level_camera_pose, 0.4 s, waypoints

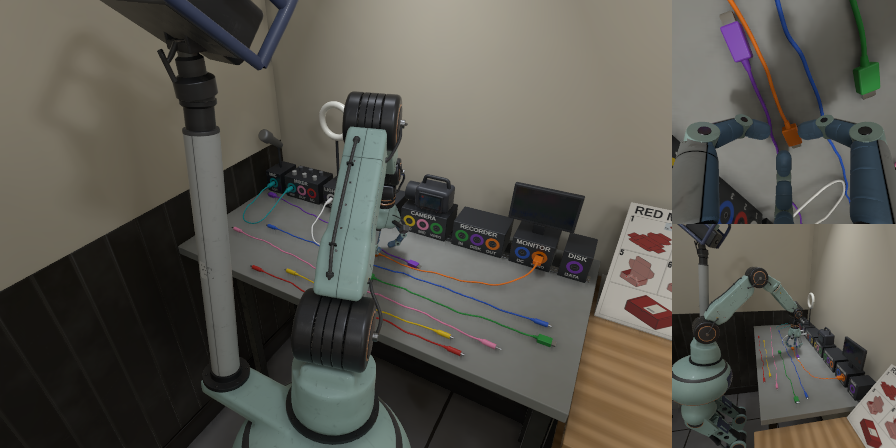R 103 753 1030, -3 100 2, -100 -3 -5, 33, tips 0 -25 133, 22 13 133, -21 12 132. Base. Camera 786, -2 54 84, 100 4 0
R526688508497600502400497495033t500500500i500500500m500500500 B500500500

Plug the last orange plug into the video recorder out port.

R526692508498600503401497515033
